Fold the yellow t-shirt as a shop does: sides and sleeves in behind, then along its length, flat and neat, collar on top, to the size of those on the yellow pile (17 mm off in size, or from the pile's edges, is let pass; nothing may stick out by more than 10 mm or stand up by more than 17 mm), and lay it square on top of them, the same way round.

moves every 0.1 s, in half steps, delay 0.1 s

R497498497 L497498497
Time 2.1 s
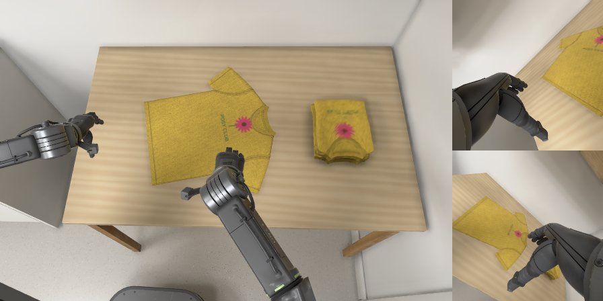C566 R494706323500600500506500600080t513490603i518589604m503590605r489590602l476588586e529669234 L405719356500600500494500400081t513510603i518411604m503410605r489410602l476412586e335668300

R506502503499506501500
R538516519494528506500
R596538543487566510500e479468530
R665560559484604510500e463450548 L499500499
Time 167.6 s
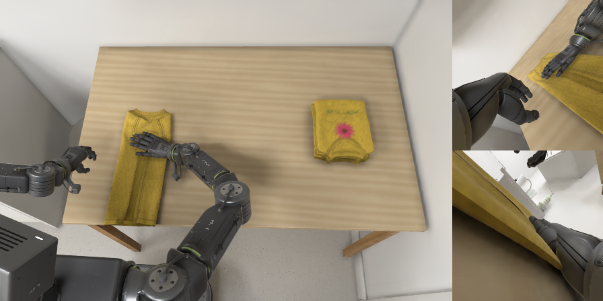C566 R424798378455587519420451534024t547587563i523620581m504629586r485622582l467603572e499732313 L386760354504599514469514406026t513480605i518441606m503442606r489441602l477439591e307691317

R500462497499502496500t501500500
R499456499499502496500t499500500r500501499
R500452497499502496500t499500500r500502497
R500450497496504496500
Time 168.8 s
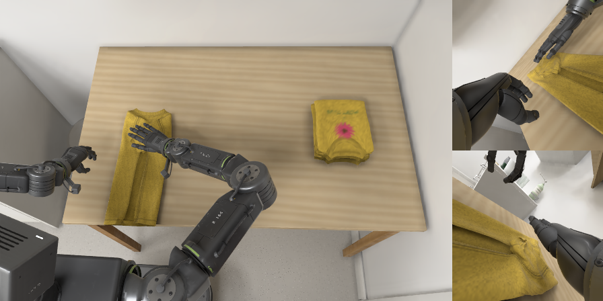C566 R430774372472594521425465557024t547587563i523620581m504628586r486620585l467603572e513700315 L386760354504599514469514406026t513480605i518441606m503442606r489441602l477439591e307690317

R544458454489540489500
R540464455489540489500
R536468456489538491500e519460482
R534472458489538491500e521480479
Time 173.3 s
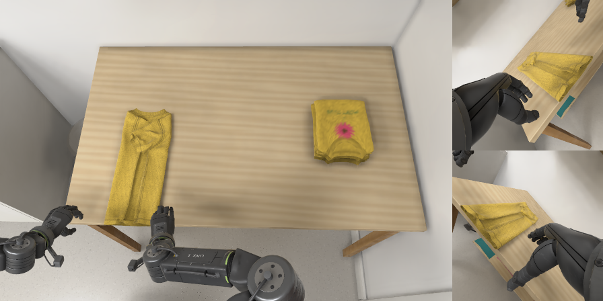C566 R447760303498599513480487597080t513490603i518589604m504590605r490590602l477588586e520688259 L383760307504599514469515406026t513480605i518441606m503442606r489441602l477439591e304690270

hold
hold
R496504499504502501500t499502501i500498501m500497500r500497500l500499501 L504504499503500497500
R490510501507502504500t499508501i500492501m500492500r500491500l500494503 L508510500506498494500
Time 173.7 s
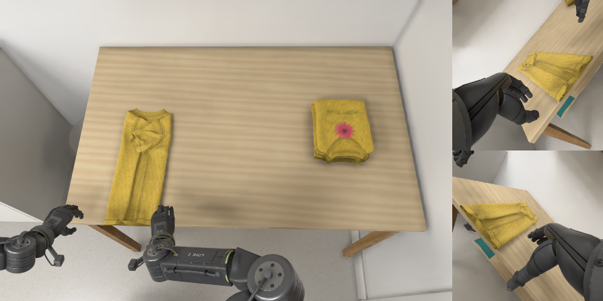C566 R447760303498599513480487597080t513490603i518589604m504590605r490590602l477588586e520688259 L383760307504599514469514406026t513480605i518441606m503442606r489441602l477439591e304691270

R484516504508502506500t500511501i500488501m499488500r500487500l500491504 L513516502509496494500
R483518506510504507500t500513500i500488500m499488500r500487500 L514518503510496493500
R480520506511504506500t500511500i500489500m500488500r500487500l500494503 L517520503511496492500
R479520504513504507500t500511500i500488500m500488500r500487500l500491502 L517522503511496492500
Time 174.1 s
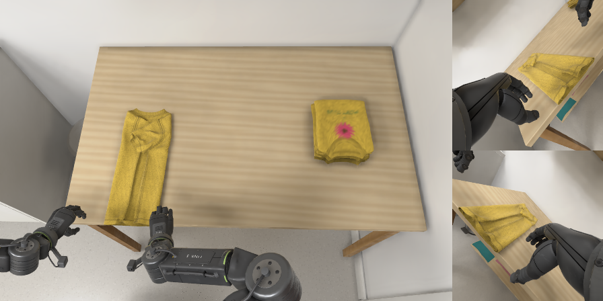C566 R444763305495598518482481597060t513503605i518575605m503576605r490575602l477579590e518693261 L385763308508598518471520406026t513480605i518441606m503442606r489441602l477439591e305695271

R477522505514504509500t500513500i500488500m500488500r500488500l500486501 L518522502513496490500
R476524507515504510500t500512500i500489500m500488500r500493500l500487500 L521524502513496490500
R476524507515506510500t500507499i500497499m500498499l500494500 L520524503514494489500
R475526505515506510500t500499500i500498500m500499500r500499500 L521526504514494489500
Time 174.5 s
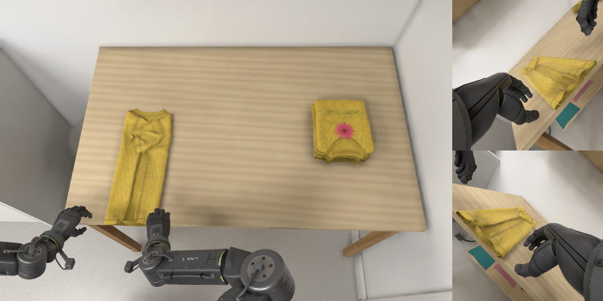C566 R440767306491596526486473595031t513517605i518561605m503561605r490562602l476564592e515700263 L388767309512596525474528407026t513480605i518441606m503442606r489441602l477439591e308701273

R475526505515504510500t500502500i500498500m500497500r500497500l500497500 L523526503514494489500
R476526507515504510500t501511498i500493499m500496500e476538515 L523526503514496489500e524538510
R474526508515504510500t500501500i500498500m500499500r500499500l500498500 L523526503514496489500e524536510
R476526507514506509500t500505499i500497500m500498500r500499500 L520526503514496489500
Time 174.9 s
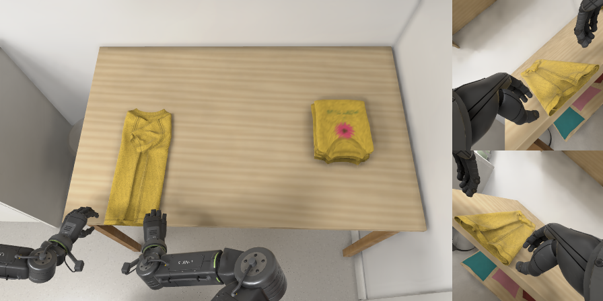C566 R436771308487593534490464593022t513523604i518557605m503559605r490559602l476561592e512706266 L392771310517593533479536409026t513480605i518441606m503442606r489441602l477439591e311708274

R476524507514506509500t499496501i500502501m500499500 L520526503513494490500
R477522505514504509500e480552500 L518524502513494490500
R477522505514504509500i500502500e486554494 L520522500511496492500
R479520504513504507500t500499500e486554491 L518520502511496492500e516542496
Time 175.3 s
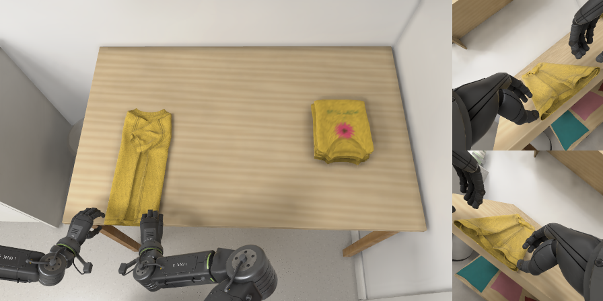C566 R432775310483589542495457590025t512521604i518558606m503558605r490559602l476561592e508714266 L396775311522589540484544412026t513480605i518441606m503442606r489441602l477439591e315715275

R482518504511504509500e486548491 L518518502510498490500e511542492
R483516503510504507500e489540491 L513516502509496492500e509540489
R490510501507502504500e493528493 L508510500506498494500e506528492
hold
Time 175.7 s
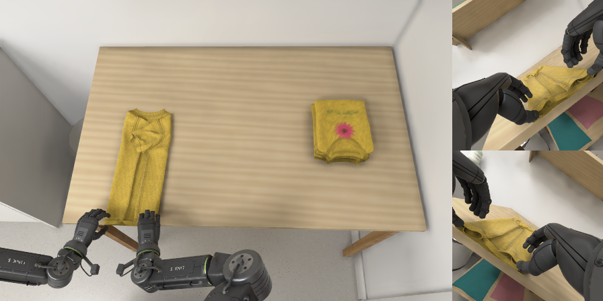C566 R429778311481586548499451587025t512520604i518559605m503558605r490559602l476561592e506721265 L399778312525586545488549414026t513480605i518441606m503442606r489441602l477439591e316721274

hold
L500500497
hold
hold
hold
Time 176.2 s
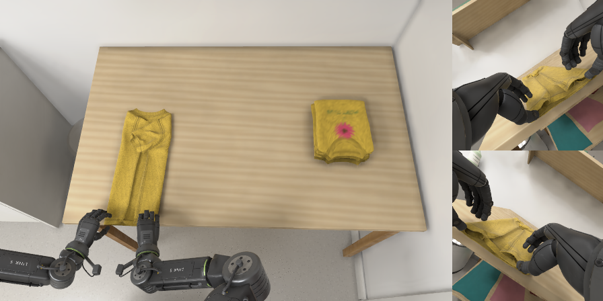C566 R428779311481585549499450587025t512520604i518559605m503558605r490559602l476561592e506722265 L399779312526585546489550414026t513480605i518441606m503442606r489441602l477439591e316722273

R499504499 L501504499
R500510500e500514492 L500510500e499514493
R500516500e502522487 L500514500e500520489
R500518500e502526484 L500518500e499524487
R501520499 L499520499
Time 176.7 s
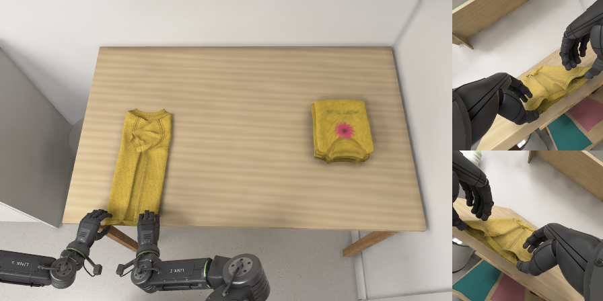C566 R428781311481585549499450587025t512520604i518559605m503558605r490559602l476561592e506725263 L399781312526585546489550414026t513480605i518441606m503442606r489441602l477439591e316724272

R501520499 L500520500
R500518497 L500518500
R499516499 L500516500
hold
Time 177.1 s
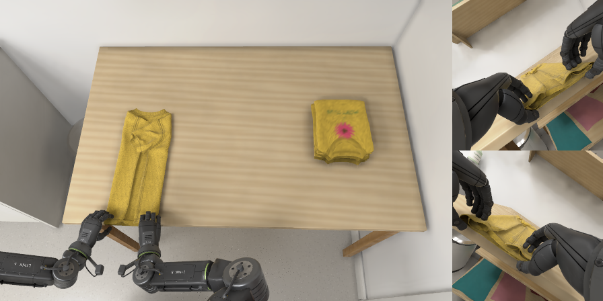C566 R428784312481585549499450587025t512520604i518559605m503558605r490559602l476561592e506727262 L399784313526585546489550414026t513480605i518441606m503442606r489441602l477439591e317726271

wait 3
R501500499 L500500497
R500502497 L501502499
R500504497 L501504499
R499506499 L501506499
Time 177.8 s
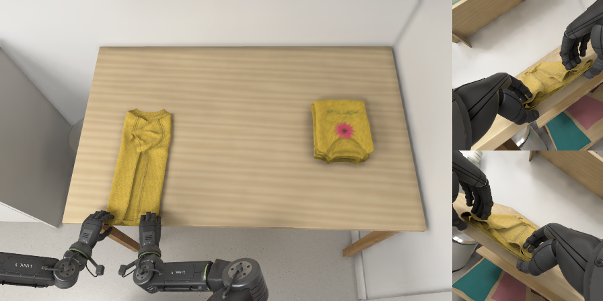C566 R428785311481585549499450587026t512520604i518559605m503558605r490559602l476561592e505728262 L399785312526585546489550414026t513480605i518441606m503442606r489441602l477439591e317727271

L500506497
R499504499 L500506497
R499504499 L501506499
R499504499 L501506499
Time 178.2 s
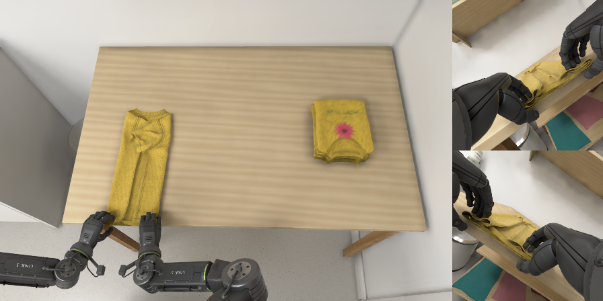C566 R428786311481585549499450587026t512520604i518559605m503558605r490559602l476561592e505728262 L399786312526585546489550414026t513480605i518441606m503441606r489441602l477439591e317728271

R499504499
Lm501500500
hold
Rm500499501r499500500 Lm501501499
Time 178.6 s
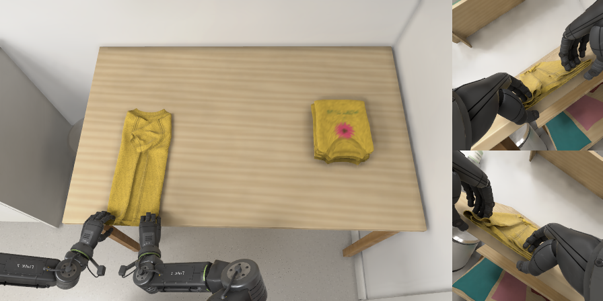C566 R428787311481585549499450586026t512520604i518559605m503559605r489559602l476561592e505729262 L399787312526585547489550414027t513480605i518441606m504440605r489441602l477439591e317728271

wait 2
Li499501499m500502500
Rt500504500i500495500m500494500r500495500l501495500 Lt500494500i500506500m500504501r500505500l500505500
R500500500 Li500505500
Rt500504500i500495500m500499500r501495500l500495500 L500500497t500494500i500505500m500505500r500505500l500505500
R501500499t500504500i500495500r501495500l500495500 L500500497t500495500i500507500m500506500r500506500l500505500
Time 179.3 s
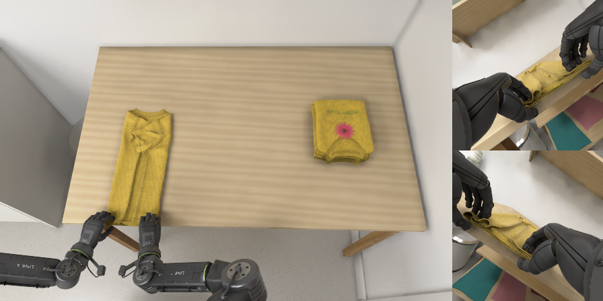C566 R428786312481585549499450586019t513524604i518554605m503557606r489556602l477556592e505729262 L399786312526585547489551414019t513475605i518444606m504442606r489445602l477444591e317728271

R501498499i500495500r500494500l500495500 L500498497t500495500r500506500l500505500
Rt500504500i500494500l500495500 Lt500495499i500508499m500501499r500506500l500504500
R500498497t500504500i500494499r500493499l500495500 L500502497t500494500i500510499r500506500l500504500
Rt500504500i500493499r500492499l500494500 Lr500506499l500505500
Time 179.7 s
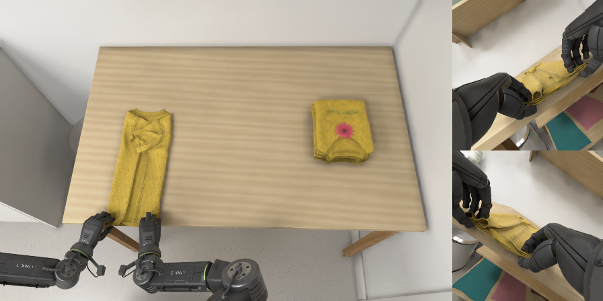C566 R428786312481585549499450586013t513528604i518550606m503558606r489552603l477550592e505728262 L399786312526585547489550414010t513469605i518449607m504443605r489451603l476450591e317728271

Rt500504500i500493500l500494500 Lt500496500i499504499
Rt500504500r501498499l500494500 Lt500492497i499509497m500503500r501503499
R500504500t500505500i499492498r501499499l500494500 L501504499t500491497i499510497r501503499l500502500
Rt500506500i499492498
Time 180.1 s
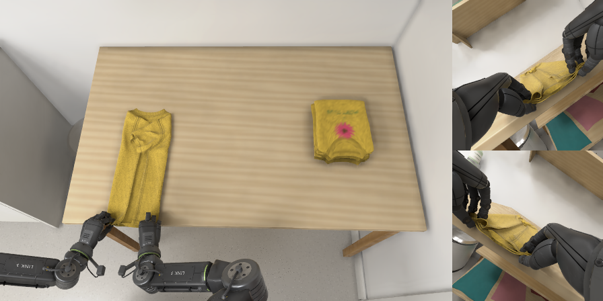C566 R428785311481585549499450586008t513531605i518546607m503558606r490550603l476542592e505728262 L399786312526585547489551414006t513466605i518451607m504444605r489453603l476454591e317728271

Rt500507500i499495499 Li499510497m500502499
Rt500508499 Lm500502499
Rt501512496i499490497m500496499r500498499l501504500
R500502500
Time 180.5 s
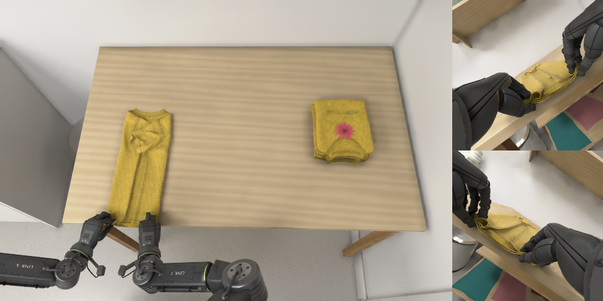C566 R428785311480585549499450586006t512533606i518547607m503557605r490550603l477540592e505728262 L399786312526585547489551414005t513466605i518451607m504445605r489454603l476455591e317728271

Rt501511496
Rr500499500
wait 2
R500498500 L500500500
R501494499r500498499 L500494500
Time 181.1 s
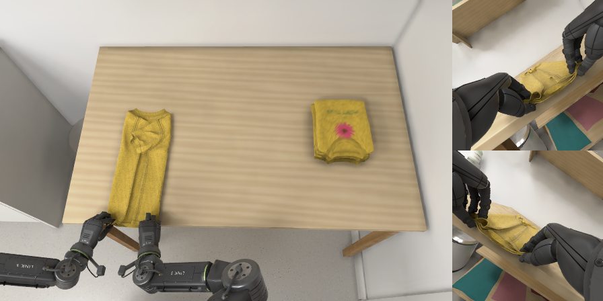C566 R428785311481585549499450587004t512533606i518546607m503554605r489550602l477544592e505728262 L399786312526585546489550414005t513466605i518451607m504445605r489454603l476455591e317728271

R503488500 L500488500
R503484500t501512496 L500484500t501491497m500502500
R500478500t501513496i499489496m500499500 L500478500t501490497i499510497r500501500
R500472500t501514495i499488496 L500472500t501489496
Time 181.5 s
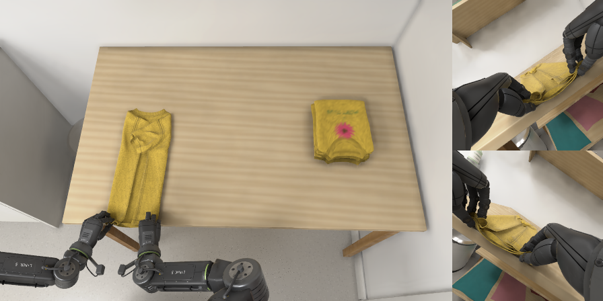C566 R428783312481585549499450587003t512534605i519545606m503554605r489548602l477544592e506727262 L399783313526585546489550414004t513465604i518452607m504446605r490455602l476455591e317727271

R501466501t501515494m500499499 L500466503499500501500t501488495i499511496m500502499
R501462504t502516494i497487495m500498499l500499500 L499460504t501486495i499512496m500503499r500502499l501501500
R500456506497500500500t502518493i497487495m500497499e507472510 L500454506t502485494i499513495e494470511
R500450508t502519493i497486495e506468511 L500448508499500501500t502484493m500503499
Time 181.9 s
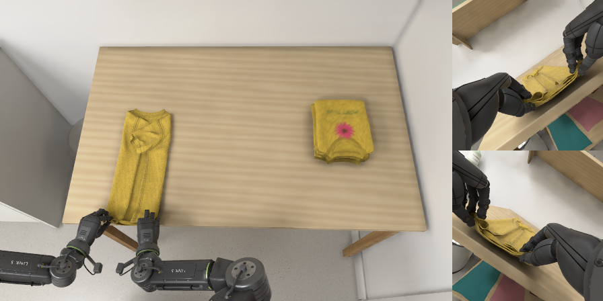C566 R428777312481585549499450587002t512534605i519544606m503553604r489548602l477543592e507724262 L399777313525585545488549414003t513465605i518453607m504448605r490457602l477455591e315723272

R500444508t503520492i498486494e508464511 L501446510497500500500i498514495
R501442510497500500500t503521491i497485494m501497499r500499500e508464509 L501444510
R501442510t503522491i497484493e508464509 L501442510497500500500
R501440513497500500500t503523490m500496499r500498500 L500440511496500501500
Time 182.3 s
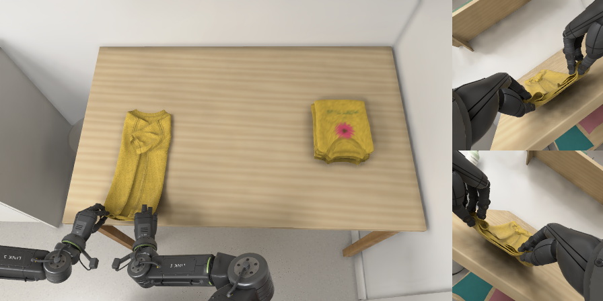C566 R428768314480586547499452588000t510537604i523541605m504553604r489548602l477543592e509718264 L400768315525586544488548413003t512466604i516453607m504448604r490457601l477456591e314717274

R501442513494500500500t505522490 L500442514
R500444514494500500500t506522490i494487494r501498499 L501444516494500500500
R501446516494500500500t506523489i494486493m500495498r501497499 L501446516494500500500
R501446516494500500500t507524489i495484493m501494498 L501446516493500501500
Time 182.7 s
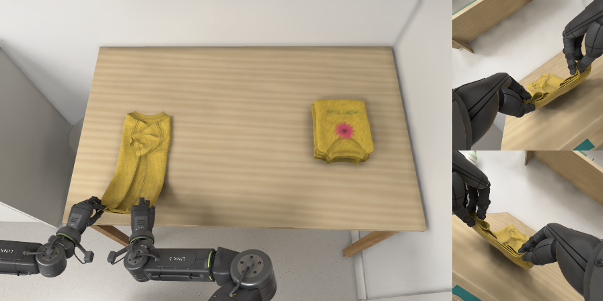C566 R429759317481587544499455589000t508538604i520542606m503553605r490547602l477543592e510712265 L400759318525588541488545412002t512466604i516453607m504449604r490457601l477456591e313712275

R501448516492500500500t508525488i496483492e501458510 L501448516493500501500
R501450516492500500500t508526487 L500450517493500501500
R503452517492500500500t508527486i497482491m500493498 L500454517493500501500e500460508
R503454517493500499500t509528485r500498499 L500456517493500501500
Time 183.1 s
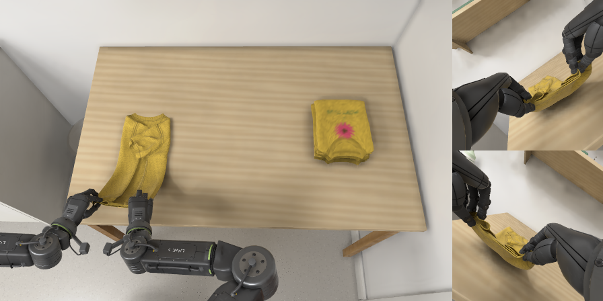C566 R429751320480589540499459591000t508538604i519542605m504553605r490546602l477543592e511706266 L400751321524589538488541410002t512466604i516453607m504449604r490457601l477456591e312706276

R501460516493500499500t509529484i497481490m500493497 L501458516493500501500
R501464513494500500500t509530483m501492497l500499500 L501464513493500501500
R500474508t509531482i496480489r500498499 L500474508
Rt509532482i497479489
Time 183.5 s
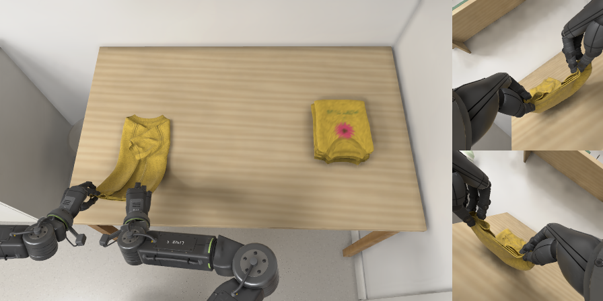C566 R429745322481591537499462593000t508538604i518542605m504553605r490546601l477542592e511702267 L400745323523591534488538408002t512466604i516453607m504449604r490457601l477456591e312701277

Rt509532481m500492497
hold
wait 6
B501500500
B507500500
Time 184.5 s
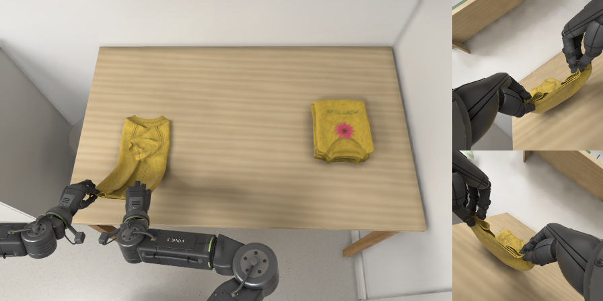C566 R429744323480591537499462593000t508539604i518542605m503553605r490546601l477542592e511701267 L400744324523591534488537408002t512466604i516453607m504449604r490457601l477456591e312701277

B517500500
B527500500
B536500500
B544500500
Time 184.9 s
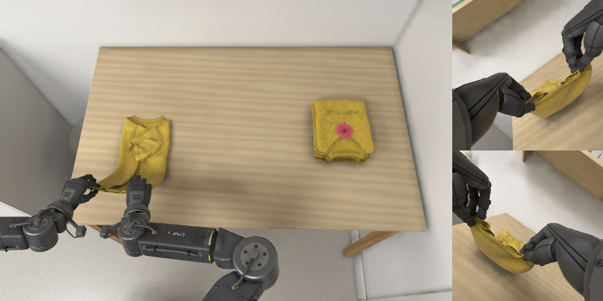C566 R429744331480591537499462593000t508539604i518542605m503553605r490546601l477542592e512701278 L401744332523591534488538408002t512466604i516453607m504449604r490457601l477456591e313701288

B549500499
B552500499
B552500500
B550500500
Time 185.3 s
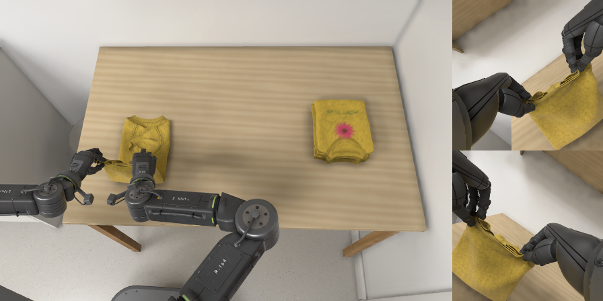C566 R431744353481591537500462593000t508539604i518542605m503553605r490546601l477542592e513701300 L402745354523591534487537408002t512466604i516453607m504449604r490458601l477456591e315701309

B546500500
B540500500
B532500500
B522500500
